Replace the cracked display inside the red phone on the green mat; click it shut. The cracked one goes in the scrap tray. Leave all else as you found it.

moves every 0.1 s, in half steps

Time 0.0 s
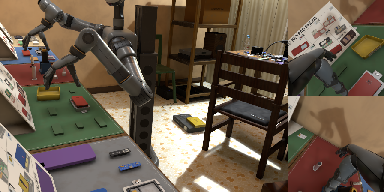C520 R354572612500600500403500475096t517487622i529606624m506607625r482607621e371542706 L423586503500600500597500526096t517513622i529394623m506393625r482393621e502603533

hold
B499500503
B498500512
B496500525
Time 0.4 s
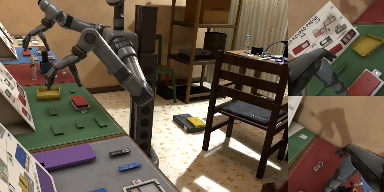C520 R355572610500600500404500473096t517487622i529606624m506607625r482607621e371542705 L426586503500600500596500528096t517513622i529394623m506393625r482393621e503603533

L504500499 B494500539
R503500497 B492500550
R503498497 L504500499 B490499559
B489499566
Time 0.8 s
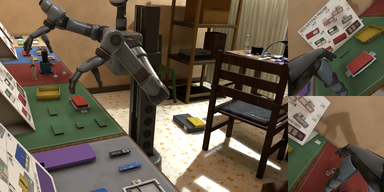C520 R366572592500600500409500459096t517487622i529606624m506607625r482607621e367542690 L453586498500600500590500543096t517513622i529394623m506393625r482393621e522603539

B488499571
R502500499 B487499575
L503500501 B487499577
L503498501 B487499578
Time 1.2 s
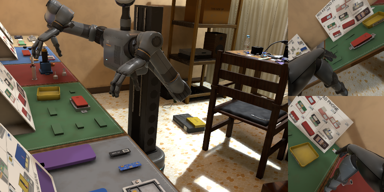C520 R386572570500600500421500439096t517487622i529606624m506607625r482607621e365542666 L492586498500600500579500562096t517513622i529394623m506393625r482393621e550603554

B487499576
B488499572
B489499565
L498500501 B490499557
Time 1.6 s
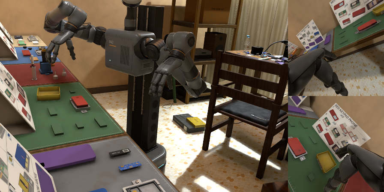C520 R409572555500600500435500424096t517487622i529606624m506607625r482607621e368542643 L528586507500600500564500577096t517513622i529394623m506393625r482393621e573603574

B492499547
R496500501 B494499538
R496500501 L497500499 B496500525
B497500513
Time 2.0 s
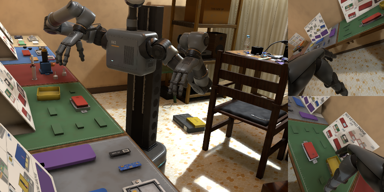C520 R421572549500600500443500418096t517487622i529606624m506607625r482607621e371542632 L544586513500600500556500583096t517513622i529394623m506393625r482393621e583603587

R496500501 L496498499
hold
hold
hold
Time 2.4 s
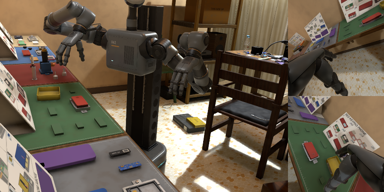C520 R420572550500600500443500418096t517487622i529606624m506607625r482607621e372542632 L544586513500600500555500583096t517513622i529394623m506393625r482393621e584603587

hold
L500500500
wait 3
Lm500501500
Lm500515500r501508501
Lm500547486r503537497
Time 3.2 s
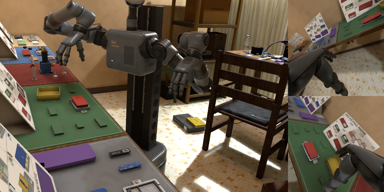C520 R420572550500600500443500418096t517487622i529606624m506607625r482607621e372542632 L544586513500600500555500583096t517513622i529394623m506404625r483399622e584603587

Li500501500m500555466r505562472
Lm500541455r504554453
Lm500517466r501526453
Lr500505473
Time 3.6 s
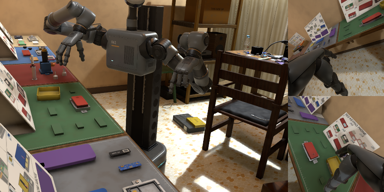C520 R421572550500600500443500418096t517487622i529606624m506607625r482607621e372542632 L544586513500600500555500583071t517513622i529395624m506455578r487460573e584603587

Lm500501494
Lr500500497
Rm500499500
Rm500485500r501492501 Lr500500499
Rm500453486r503463497
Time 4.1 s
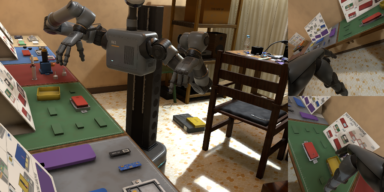C520 R421572550500600500443500418096t517487622i529606624m506603625r482605621e372542632 L544586513500600500555500583071t517513622i529395624m506456575r487460567e584603587

Ri500499500m500445466r505438472
Rm500459455r504447451
Rm500483466r501474456
Rr500494476
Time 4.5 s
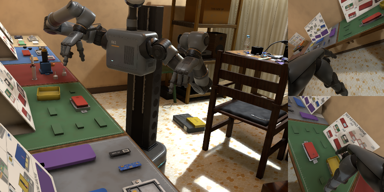C520 R421572550500600500443500418071t517487622i529605624m506545581r487540577e372542632 L544586513500600500555500583071t517513622i529395624m506456575r487460567e584603587

Rm500499494r500498492
Rm500499498r500500495
R502508493497506497500t500505502i499490502r500501496 L480502496503502503500t500495502i499510502e510484499
R505524482491516490500t500511502i498484502 L441506488509506508500t500489502i498516502e517466486
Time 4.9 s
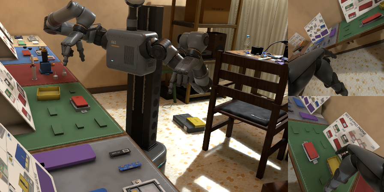C520 R421572549501600499442499419069t517488622i529602624m506544575r487540568e372542631 L542586513499600501556500583069t517512622i529398624m506456575r487460567e585602587

R508538472487522485500i499485501 L414510482513508508500i499515501e507464464
R507542468486526483500t500511500i499489499 L405510478514510510500t500489500i499511499e495472451
R507538468486526483500t500511500i499492500 L407508478513510513500t500490500i499508500
R510538472484526484500t500510500 L407508480513510513500t500490500
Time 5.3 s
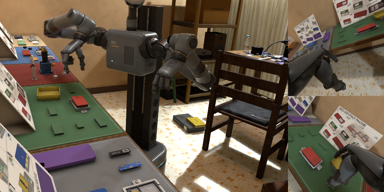C520 R423581542511599488428500431045t517503624i527585625m506544575r487540567e373548628 L522588509492599511562496578045t517497624i527415625m506456575r487460567e584595578

R510538474485524486500t500503500i500494500 L407508480512508511500t500496500i500506500
R510540472485524486500t501515499i499482497m500500498r500500498 L405510478513508513500t501484500i499518498m500501498r500500498
R509540470484526484500t500502500i500501500m500501500r500501500 L407510478513508513500t500498500i500499500m500501500r500499500e461492445
R509542470486526483500t500499500i501505501m500500501r500500501 L405510478513510513500t500502500i501496500r500500501e452498444
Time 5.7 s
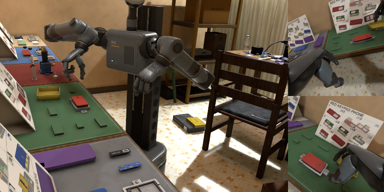C520 R425589535519595474416501446027t518514624i526572624m506544574r487540566e374553624 L502590504485596522567493574027t518485624i526427625m506456574r487460566e578591566

R514544464487522485500t499496500i501510501m500500501r500500501 L405508478513510513500t499504499i501491500m500500501r500500501e450496445
R518544458488518489500i500503500 L405508478513508513500
R519536460492512494500 L405510478513508513500t500499500i500498500
R514522472497506497500 L407510478513508513500
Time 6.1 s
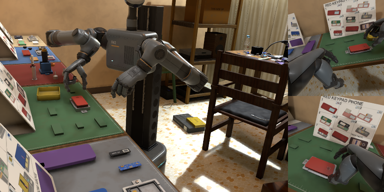C520 R429598526522591464410505457036t517510624i527582625m506544575r487540567e379559618 L481592500480592533573492568036t517490623i527418625m506457575r487460567e567589554

R508512485 L405508480513508513500
L403506481511510513500
L403508479510510511500
L405510478512508511500
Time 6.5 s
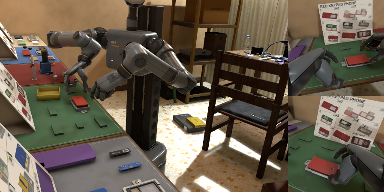C520 R430600524522590463409505458036t517510624i527582625m506544575r487540567e380560617 L460594496475586544579492561036t517489624i527418625m506457575r487460567e551590545

L412514489512508511500
L427520509507506508500
L448522521504502505500
L471518522
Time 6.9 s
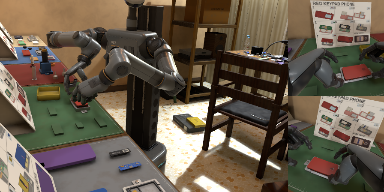C520 R429600524522590463409505458036t517510624i527582625m506544575r487540567e380560617 L445598496473581551582492557036t517489624i527418625m506457575r487460567e539592542

L488510514499500503500
hold
L499500503
hold
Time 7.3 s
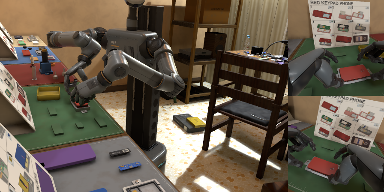C520 R430600524522590463409505458036t517510624i527582625m506544575r487540567e380560617 L443599498472581551582493557036t517489624i527418625m506457575r487460567e539594543

hold
L500500500
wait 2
R510510480 L492510521
R519522462 L485518543500498500500
R520528464501498502500 L484524541
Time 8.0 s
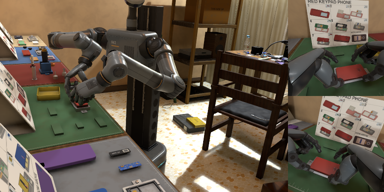C520 R431602520522590463409506458036t517510624i527582625m506544575r487540567e383561614 L441601503472582550581493558036t517489624i527418625m506457575r487460567e540596544

R514526472 L488526529
R508522485498500501500 L493522517
R503516495 L496516508
R501508502 L501510502
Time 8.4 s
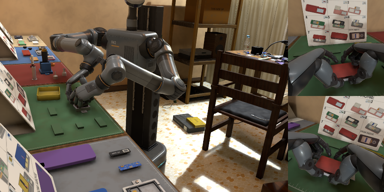C520 R433607516522590463410505458036t517510624i527582625m506544575r487540567e386563611 L440606507471582550581493558036t517489624i527418625m506457575r487460567e541599546

R501502502
hold
hold
Rt500503500i500498500 Lt500498500i500503500
Rt500506500i499495500 Lt500496500i500505500
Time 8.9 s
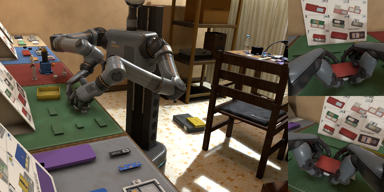C520 R434607516522590463410505458034t517512624i527581625m506544575r487540567e386563611 L440606507471581550581493558034t517488624i527419625m506457575r487460567e541599546

Rt500505500
Rt500504500i499495500 Lt500496500i500505500
Rt500499500i499494500 Lt500497500i500505500
Ri500498500 Lt500497500i500499500
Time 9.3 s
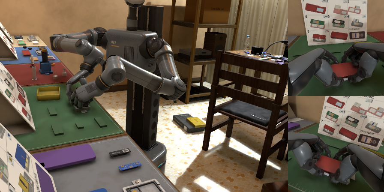C520 R433607516522590463410505458029t517514624i526576625m506544575r487540567e386563611 L440606507471582550581493558029t517485624i526424625m506457575r487460567e541599546

Rt501508499i500492498m500500498r500500499 L500500500i500503500
Rt501518497i499485496m500500497r500500497 Lt500489498i499511498m500500498r500500497
Rt501521496i498480495m500500497 Lt501481497i498519496m500500497
Rm500500497r500500497 Lt501480496i498520495m500500497r500500497
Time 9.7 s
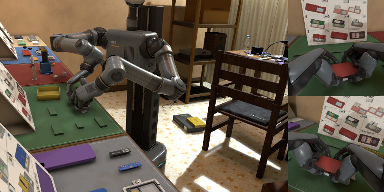C520 R434608516522590463410505458026t516516623i526574625m506544572r487540564e386563611 L440606507471581550581493558026t516483624i526425625m506456573r487460564e541599546

Rt502521496i498478494m500500497r500500497 Lt502478496i498521495m500500497r500500497
Rm500500497r500500497 Li498521495m500500497r500500497
Rt503521496m500500497r500500497 Lm500500497r500500497
Lm500500497r500500497
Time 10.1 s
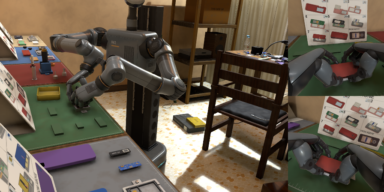C520 R434608516522590463409505458026t516516623i526574625m506544568r487540560e386563611 L440606507471581550581493558026t516483624i526426625m506456569r487460561e541599546

Ri498479495m500500497r500501497
Lt503479496m500500497r500499497
Rm500500497r500501498 L500498500t503480496i499519495m500500497
L500496500t503481497i499519496m500500497
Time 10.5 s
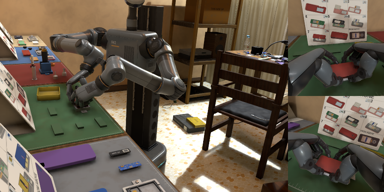C520 R434608516522590463409505458026t516516623i526574625m506544565r487541558e386563611 L440606507471582550581493558026t516483624i526426625m506456565r487459557e541599546

L500494500i499518496m500499498r500499499
Rm500501499r500501499 L500492500t503482497
L500492500r500499499
L500492500
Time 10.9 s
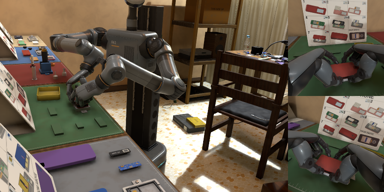C520 R434607516522590463410504458027t516517623i526574625m506545564r486542557e386563611 L440605507471582550581493558027t516483624i526426625m506455564r486458556e541598546

Li498517496
Lt503483497
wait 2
Rt501511499i499489498
Rt500501500i500499500
Rt500499500i500501500
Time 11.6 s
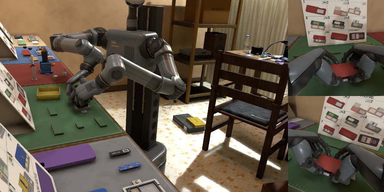C520 R434607516522590463410504458028t516516623i526575625m506545564r486542557e386563611 L440605507471582550581493558027t516483624i526425625m506455564r486457556e541598546

Rt500499500i500501500 L500500500
Rt500498500i500501500
Rt500498500i500502500
Rt501494500i501507500m500499504r500499504
Rt501496500m500500506r500498506
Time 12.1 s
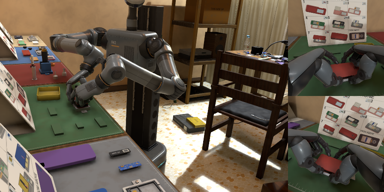C520 R434608517522590463410505458033t516512623i526579625m506545565r487542557e386563611 L440605507471582550581493558027t516483624i526425625m506455564r486457556e541598546

Rm500500506r500498507
Ri500501500m500500506r500499505
R499494503m500499505r500500504
R496486508
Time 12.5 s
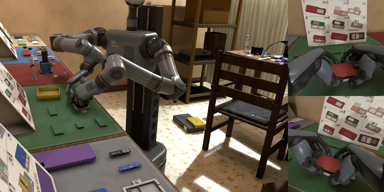C520 R433607517522590463410505458038t517509623i527583625m506544573r487540565e386563611 L440605507471581550581493558027t516483624i526425625m506455564r486457556e541598546

R488470523501500502500m500500502 L500496500
R476454543503498503500r500500501 L500488500
R466454564508496504500 L506480492
R458470579513494506500e452484553 L516472478
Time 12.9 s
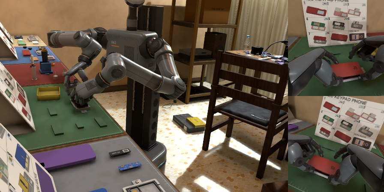C520 R429599525521592466410504456038t517509623i527583625m506544575r487540567e380558617 L440603506471582550581493558027t516483624i526425625m506455564r486457556e541597545

R463486569513494508500e463492541 L531476454
R482498535 L547490432
L560502419
L566506413
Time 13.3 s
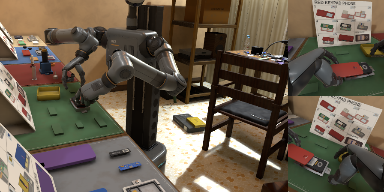C520 R424598535518594471411503454038t517509623i527583625m506544575r487540567e375557623 L450600493471581551581493558027t516483624i526425625m506455564r486457556e541592543

L564504414
L561502417499500498500
L561506421
L556514427
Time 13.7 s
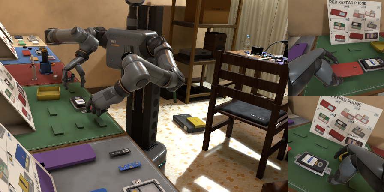C520 R424598535518594471411503454038t517509623i527583625m506544575r487540567e375557623 L463601475472581551582492557027t516483624i526425625m506455564r486457556e537585539

L541528445
L520542472
L506542494
L500526500
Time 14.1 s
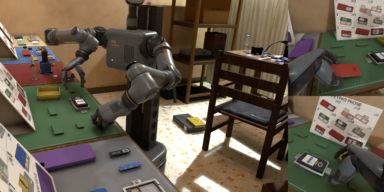C520 R424598535518594471411503454038t517509623i527583625m506544575r487540567e375557623 L469609467472581551582492557027t516483624i526425625m506455564r486457556e533583538

L500512500
L501504502499500498500
L501502502
hold
